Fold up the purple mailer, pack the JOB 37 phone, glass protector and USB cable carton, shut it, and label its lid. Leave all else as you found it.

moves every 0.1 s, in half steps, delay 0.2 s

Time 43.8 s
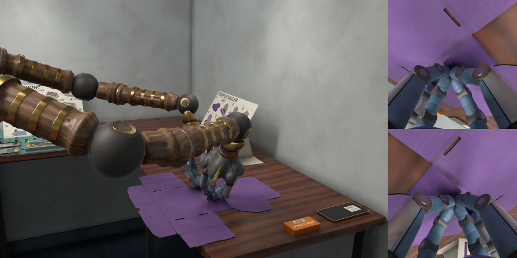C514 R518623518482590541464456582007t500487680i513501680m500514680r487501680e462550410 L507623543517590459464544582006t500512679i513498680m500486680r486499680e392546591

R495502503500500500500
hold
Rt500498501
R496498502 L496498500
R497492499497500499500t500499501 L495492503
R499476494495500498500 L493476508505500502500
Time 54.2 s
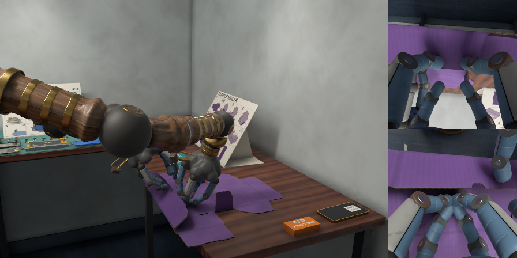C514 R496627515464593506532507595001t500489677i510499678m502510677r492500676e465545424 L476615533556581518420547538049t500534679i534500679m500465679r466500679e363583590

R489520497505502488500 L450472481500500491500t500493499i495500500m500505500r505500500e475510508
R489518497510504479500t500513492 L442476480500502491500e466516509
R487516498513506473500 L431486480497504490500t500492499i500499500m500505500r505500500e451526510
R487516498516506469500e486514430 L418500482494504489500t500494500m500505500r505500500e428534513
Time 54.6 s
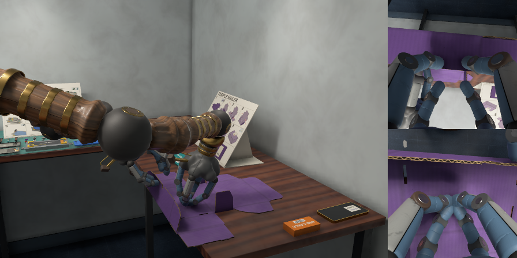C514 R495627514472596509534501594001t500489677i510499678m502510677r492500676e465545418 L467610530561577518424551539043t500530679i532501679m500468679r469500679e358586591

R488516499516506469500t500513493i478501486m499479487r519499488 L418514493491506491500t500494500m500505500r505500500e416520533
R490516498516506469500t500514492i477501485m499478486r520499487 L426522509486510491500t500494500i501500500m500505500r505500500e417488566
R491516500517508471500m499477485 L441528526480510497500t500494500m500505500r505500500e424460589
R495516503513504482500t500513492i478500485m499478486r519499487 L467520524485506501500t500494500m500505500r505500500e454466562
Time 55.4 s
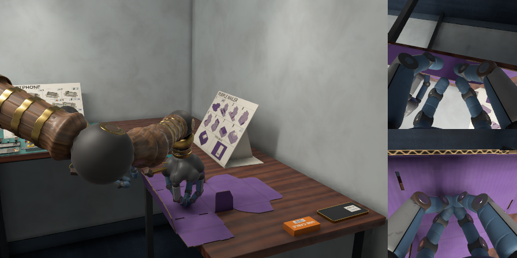C514 R494626514505597524537476590001t500490677i510500678m501511678r491501676e460548398 L446613530568573503431563537016t500515680i534500679m500480679r480500679e335585607

Rm500481487 Lt500498499m500506499r506500499
Ri481501486r516500488 Lt500498498i496500499m500504498r504500498
Rt500511492i481500486r516499488 Lt500497498i494500498m500504497r505500497
Rt500509493i483500488m500484489r514499490 Lt500496498i492500498m500505497r505500497
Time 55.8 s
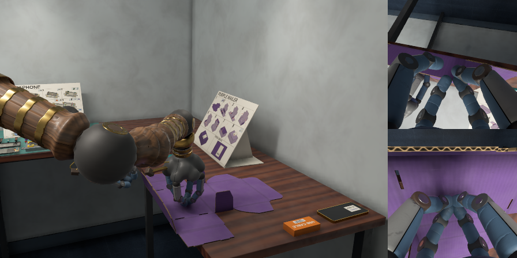C514 R494626514505597523537477590002t500489677i510499678m501511677r491501676e461547398 L446613531568573503431563537005t500511679i533500679m500486679r486500679e335585607

R497504499503500496500t500494502i504500502m500505502r493499503 L494504505497502499500t500501501i501500501m500498502r499500501
R495512498509502486500t500495501i503500500m499504501r494500502 L485516523488506502500i498500501m500500502r501500501
R493518499513504477500t500498500i499499498m499499498r498500500 L477526543479508502500i498500501
R490518498515506472500t500508495i483499489m500482488r516500490 L476532558472512503500i496500500
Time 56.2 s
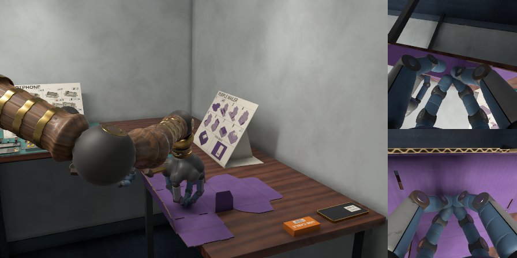C514 R494627514509596526536472589006t500488676i512500678m501514678r488501677e459549396 L445615532568573499432564536005t500511679i529500679m500487679r486500679e330584610

R493516499514506470500t500517489i470499478m500469477r529499478 L480534565471512504500i495500500
R494514501511506474500t500519487i467498474m500465473r533499474e474534475 L483528558474510502500i495500500
R496512502509506482500t500518488m500466474r532499475e481524485 L487520540480508501500i495500500
R498510501506502490500i468499476 L493510522490504503500i495500500
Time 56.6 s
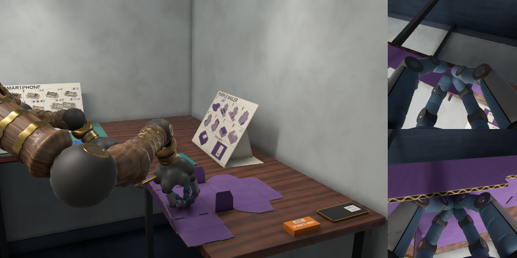C514 R493627514530589534533457584000t500492673i509501675m500511676r490501675e453555388 L440622544566572480433569528005t500512679i524500679m500487679r486500680e310578619

L497504506496502502500i495500500
R501510502500500500500t500518489 Li495500500
Ri467499475m500466474 Li495500500
Li494500500
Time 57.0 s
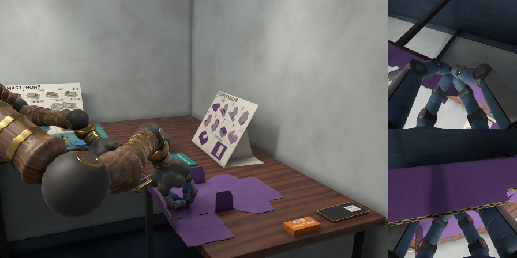C514 R493627514534587536532453583000t500492673i509501675m500511676r490501675e452557386 L440623546565572475433570526005t500512679i518500679m500488679r486500680e307575622

Rt500518488m500465474r532498475 Li497500500
Li496500500
L499500498
hold
Li498500499
hold
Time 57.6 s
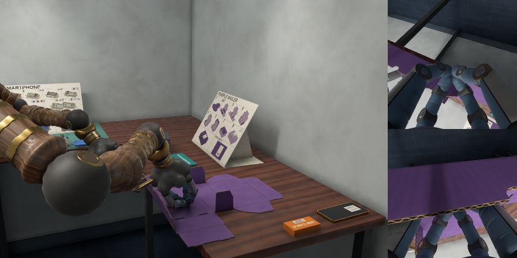C514 R493627514534587536532454583000t500493674i509502675m500511677r490501676e452557386 L439623546565572475433570526005t500512679i513500680m500487679r486500680e307575622

L500500500
L509500504
R501514502 L521502510500502500500
R501516502 L531504516500504500500
R501518502 L541504522500506500500
L547500525498506501500
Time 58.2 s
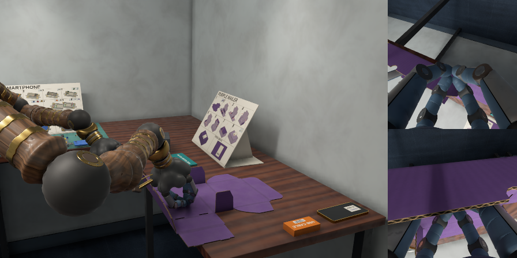C514 R493627514534587536532453583000t500493674i509502675m500511677r490502676e452557386 L443623548565572474433570527005t500512679i513500680m500487679r486500680e311573623

Rr533498475 L548496527495506503500
L546494523488506506500e552450527
L546490519482508509500e557442527
L545490513481510515500
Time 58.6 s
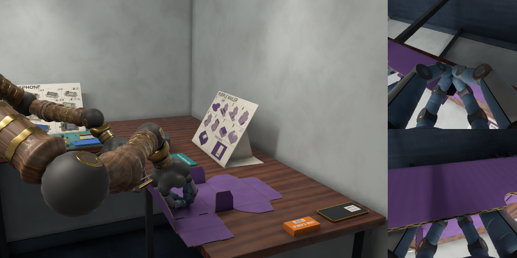C514 R493627514534587536532453583000t500493673i509502675m500511677r490502676e452557386 L453623553562572469433569528004t500512679i513500680m501488679r487500680e321565627

Rm500465473 L544492506478512518500m499501500
L545494499475512522500
L542494494476512524500m499501499
L539494484479514524500e579490475
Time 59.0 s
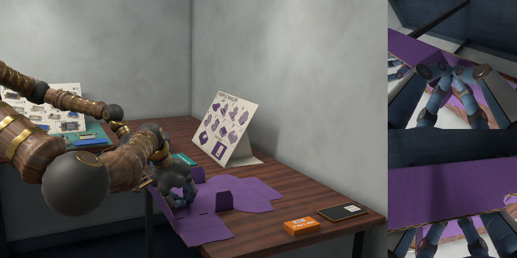C514 R493627514534587536532453583000t500493673i509502675m500511677r490502676e452557386 L462622555550573453427564523004t500512679i513500680m500488679r486500680e336554630

L535494477483514527500
L532494470485512528500
L526496464486512530500m500500501
L521496458492512531500
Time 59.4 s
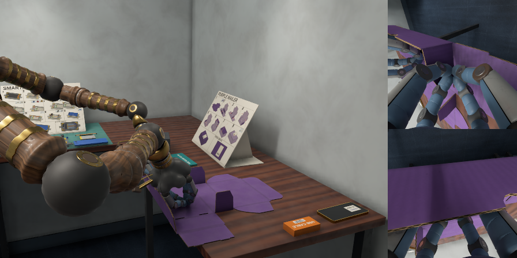C514 R493627514534587536532453583000t500493673i509502675m500511677r490502676e452557386 L470621550529573438417552522004t500512679i513500680m500488679r486500680e353552623

L515496451494512532500i498499499
L509498452495512530500e583478448
L503500458498510526500i499500499
L499498471501508520500
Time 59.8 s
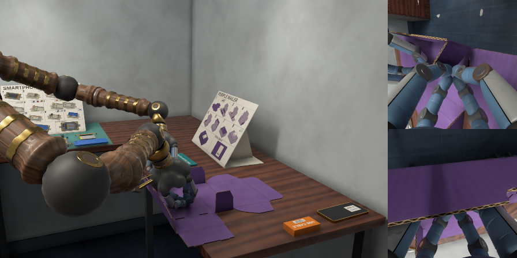C514 R493627514534587536532453583000t500493673i509502675m500511677r490502676e452557386 L474620541506572431409533527005t500512679i513500680m500488680r486500680e372549612

L498500483501506511500
L498500492500502504500
hold
hold
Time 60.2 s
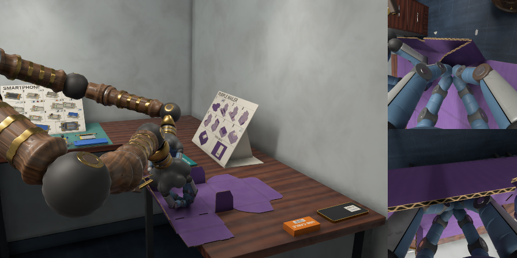C514 R493627514534587536532453582000t500493673i509502675m500511677r490502676e452557386 L473620535493572431408521532005t500512679i513500679m500488680r486500680e379547607

L500490504502498495500
L501478506505496488500
L502466508511492483500
L502458508516492478500e473460543
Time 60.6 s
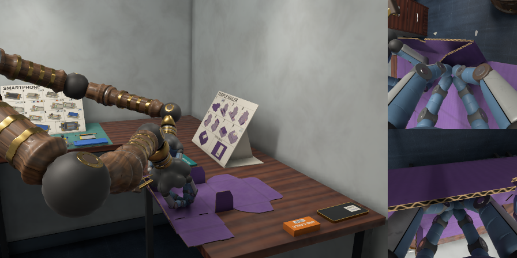C514 R493627514534587536532453582000t500493673i509502675m500511677r490502676e452557386 L474618535495573432408523531005t500512679i513500679m500488680r486500680e377546609

L501454506520492478500e478448541
L501454502524492481500
R501514502 L512460494527492483500
R502508504497502504500 L525472487530494489500m500501499
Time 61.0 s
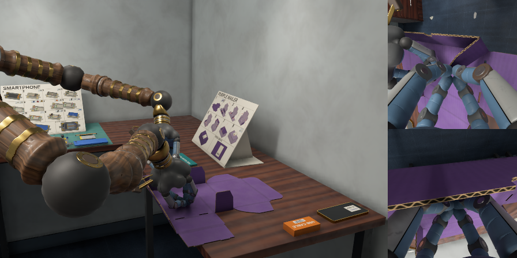C514 R493627514534587536532453582000t500493673i509502675m500511677r490502676e451557386 L475609537511581443410533529005t500512679i513500679m500488680r486500680e372535618

R506496503496502509500 L537488481529496494500
R513478502493502513500i467498475r532498475 L541504474527496500500e565450452
R522456495490500516500t500510493i478499484m500476483r522499484 L534522474523496501500
R532436488487498523500t500494500i500499496m500499495r500499496 L522532477519498501500
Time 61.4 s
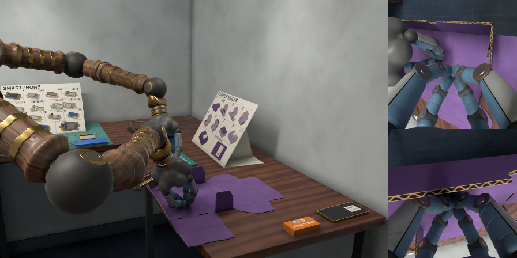C514 R494627514530589534535457583000t500492674i509501676m500511677r490501676e454554389 L482606534519590462411533533005t500512679i513500679m500488679r486500680e382522613

R543426482485496528500t500482504i516499502m500515502r484499502e541424535 L511534483514500502500
R552426479484494531500t500482504i518500503m500517502r483500503e541420544 L505530488510500502500
R559436478483492532500m500514504e536434556 L502518495
R561450479483492532500i507500502r493500502
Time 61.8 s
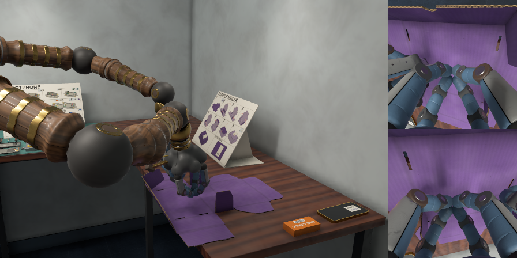C514 R502614510512596525540472587017t500480677i517500676m500517676r483500676e463539395 L487613530518595474410526536005t500512679i513500679m500488679r486500680e390520604

R563466483483494529500 L496500502500498500500
R560478485483496527500m500501500
R552486487485496523500
R542492489489496517500 L498498501
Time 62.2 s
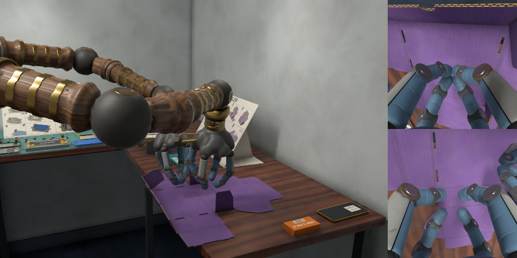C514 R514605506491598515540490591035t500472679i527500679m500527679r473500679e467531406 L487615529517595476410525536005t500512679i513500679m500488679r486500680e391521604

R525494492491498509500
hold
R497498499499500498500
R496500500
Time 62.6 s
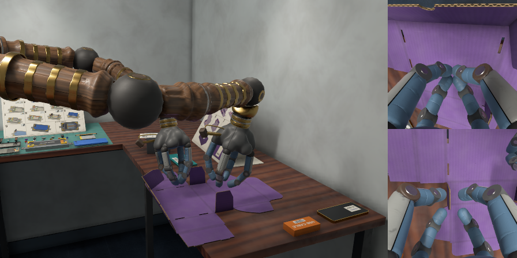C514 R524603503475597506537504593036t500472679i527500679m500528679r472500679e470527421 L487615529517595476410525535005t500512679i513500679m500488679r486500680e391521604

hold
hold
hold
R497500499 L496498502
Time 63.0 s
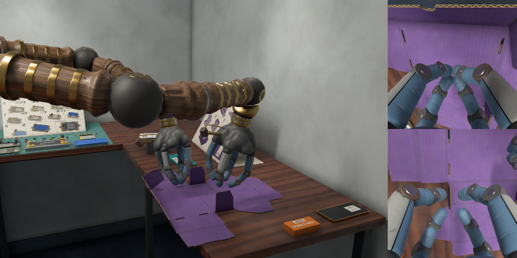C514 R523603503476597506537504593036t500472679i527500679m500528679r472500679e470527421 L487615529517595476410525535005t500512679i513500679m500488679r486500680e391521604

hold
hold
hold
R495510503498500501500 L496512500
R495524503499500503500 L496526500
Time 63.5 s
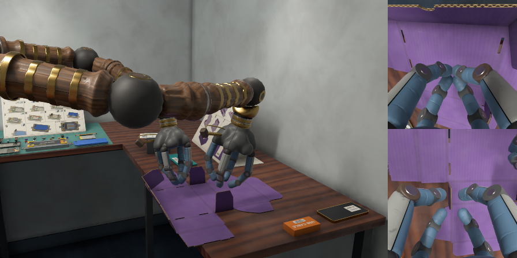C514 R523603503476597506537504593036t500472679i527500679m500528679r472500679e470527421 L487615529517595476410525535005t500512679i513500679m500488679r486500680e391521604

R495536503499500503500e499514528 L496536500
R494542501499500503500t500502500i497500500m500497500r503500500 L496540500
R492538502499498503500t500505500i495500500m500495500r505500500 L496538500e503520489
R494532501498498501500i495500500m500495500r505500500 L496530500e505518488
